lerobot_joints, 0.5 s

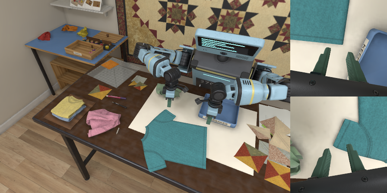R joints 150 46 -105 115 -69 88 -42, 449 -203 91, 0 0 -100, 95 30 0, 34. L joints 150 19 -105 99 -64 81 -9, 469 44 87, 0 0 -100, -99 -11 0, 34. Torso joints 349. Base. Camera 1242 58 900, -65 -35 -68, -46 89 -1
{"right_j1.pos": 150.4, "right_j2.pos": 46.2, "right_j3.pos": -104.6, "right_j4.pos": 114.8, "right_j5.pos": -68.8, "right_j6.pos": 88.0, "right_j7.pos": -42.0, "right_grip.pos": 31, "left_j1.pos": 149.9, "left_j2.pos": 18.7, "left_j3.pos": -105.5, "left_j4.pos": 99.0, "left_j5.pos": -63.6, "left_j6.pos": 81.0, "left_j7.pos": -9.3, "left_grip.pos": 31, "t1.pos": 349.4, "forward.pos": 0.0, "left.pos": 0.0, "turn_left.pos": 0.0}

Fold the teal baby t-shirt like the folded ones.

{"right_j1.pos": 148.0, "right_j2.pos": 46.5, "right_j3.pos": -106.1, "right_j4.pos": 115.5, "right_j5.pos": -71.8, "right_j6.pos": 85.7, "right_j7.pos": -37.9, "right_grip.pos": 31, "left_j1.pos": 148.2, "left_j2.pos": 17.2, "left_j3.pos": -107.2, "left_j4.pos": 99.3, "left_j5.pos": -65.3, "left_j6.pos": 78.3, "left_j7.pos": -2.8, "left_grip.pos": 31, "t1.pos": 349.4, "forward.pos": 0.0, "left.pos": -0.1, "turn_left.pos": 0.0}
